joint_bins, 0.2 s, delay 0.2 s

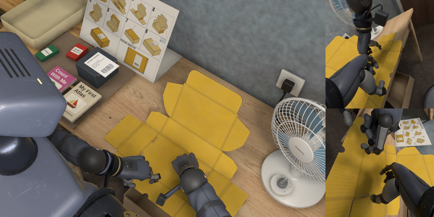R joints 33 48 -72 115 27 -46 0, 436 -115 33, 30 -15 -94, 39 92 -2, 47, tips 15 4 124, 15 89 124, 6 44 75, -10 40 66, -21 39 60. L joints 21 28 -78 125 -6 -69 46, 316 -31 54, 12 -6 -99, -75 65 -13, 26, tips 15 -19 110, 16 -75 110, 6 -43 73, -10 -40 64, -21 -39 58. Torso joints 735. Base. Camera -30 -393 1116, 46 38 -80, 64 -77 1

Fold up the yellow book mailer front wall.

138 123 123 110 160 134 104 125 128 128 128 128 128 128 128 128 128 128 128 128 128 128 128 125 127 127 119 123 136 130 89 128 128 128 128 128 128 128 128 128 128 128 128 128 128 128 128 128 128 128
